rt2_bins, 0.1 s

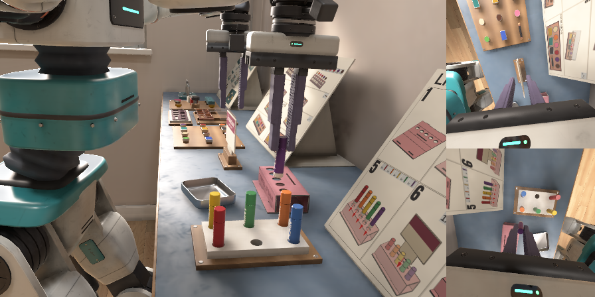R 423 -129 141, -1 0 -100, -99 -14 1, 15. L 336 179 149, 0 0 -100, 99 14 0, 32. Base. Camera 347 -691 293, -3 96 -29, 100 4 4

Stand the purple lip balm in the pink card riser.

0 134 143 125 128 128 128 255 128 128 128 128 128 128 192 128 128 128
